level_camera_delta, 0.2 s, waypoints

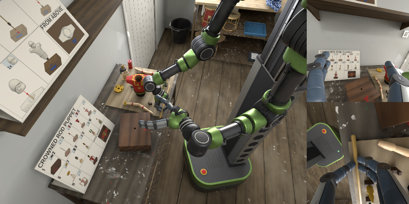R 16 1101 776, 0 100 0, -97 0 26, 3, tips 0 -14 145, 12 7 146, -12 7 146. L -34 700 487, -90 9 43, 44 0 90, 126, tips 0 75 145, 12 -74 147, -12 -74 147. Base. Camera 1877, -3 80 60, 100 4 0

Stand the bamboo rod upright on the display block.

R493501475500500500497t500505498i500497499m500497499 L500500500 B500500500
